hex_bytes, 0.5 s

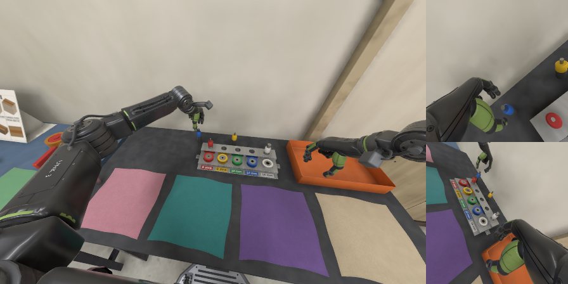R 345 380 287, 0 100 0, -41 0 91, 52, tips 15 13 125, 24 80 126, 6 81 126, -10 40 66, -21 39 59. L -76 437 584, 0 100 -1, -26 -1 -97, 52, tips 15 -14 124, 24 -80 126, 6 -80 125, -10 -40 66, -22 -39 59. Base. Head 9 43. Camera 1398, 0 69 72, 100 0 0

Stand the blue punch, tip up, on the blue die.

8008008008008008007588008008008008008008008008008008008008008008007EF8038A480080080075C800800800800800800800800800800800800800800800800800800800800
